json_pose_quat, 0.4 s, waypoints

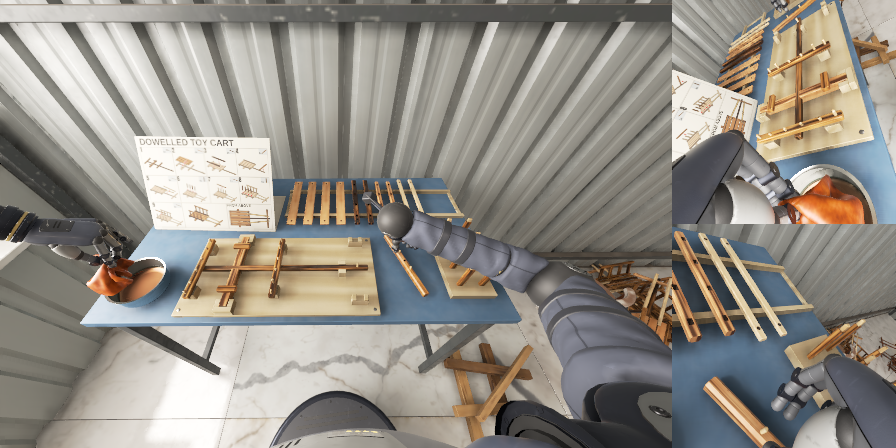R 512 -249 58, 7 2 -100, 46 -89 1, 27, tips 15 26 124, 23 68 125, 6 67 125, -10 40 66, -21 39 60. L 484 485 139, 0 0 -100, -32 95 0, 0, tips 14 -39 125, 20 -51 126, 4 -49 126, -12 -46 122, -28 -88 110. Base. Camera 130 -10 580, 68 -8 -73, -11 -99 0
{"right": {"position": [0.512, -0.249, 0.058], "rotation": [0.002, -0.971, -0.238, -0.034], "gripper": 0.027, "thumb": [0.015, 0.026, 0.124], "index": [0.023, 0.068, 0.125], "middle": [0.006, 0.067, 0.125], "ring": [-0.010, 0.040, 0.066], "little": [-0.021, 0.039, 0.060]}, "left": {"position": [0.484, 0.485, 0.139], "rotation": [0.001, 0.160, -0.987, -0.001], "gripper": 0.000, "thumb": [0.014, -0.039, 0.125], "index": [0.020, -0.051, 0.126], "middle": [0.004, -0.049, 0.126], "ring": [-0.012, -0.046, 0.122], "little": [-0.028, -0.088, 0.110]}, "base": [0.000, 0.000, 0.000]}

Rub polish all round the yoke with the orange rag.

{"right": {"position": [0.430, -0.270, 0.052], "rotation": [0.003, -0.991, -0.131, -0.007], "gripper": 0.028, "thumb": [0.015, 0.025, 0.124], "index": [0.023, 0.067, 0.125], "middle": [0.006, 0.068, 0.125]}, "left": {"position": [0.484, 0.485, 0.138], "thumb": [0.018, -0.069, 0.111], "index": [0.019, -0.033, 0.118], "middle": [0.005, -0.041, 0.121], "ring": [-0.012, -0.047, 0.122], "little": [-0.028, -0.089, 0.110]}}
